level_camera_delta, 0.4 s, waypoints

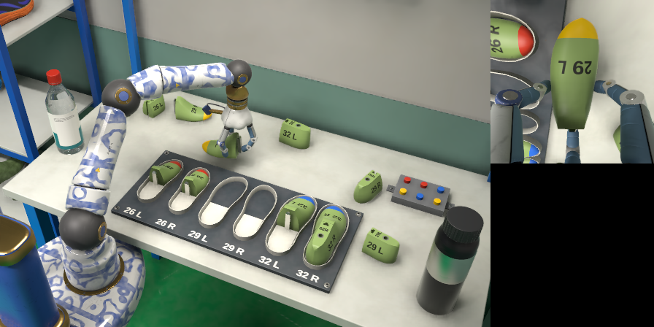R -22 1082 1336, -3 100 -4, 69 5 72, 57, tips 0 -42 146, 36 22 147, -20 13 143. Base. Camera 1156, 0 65 76, 100 -1 0

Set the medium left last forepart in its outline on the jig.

R488500439497566498485t500521495i481475492m502497499 B500500500
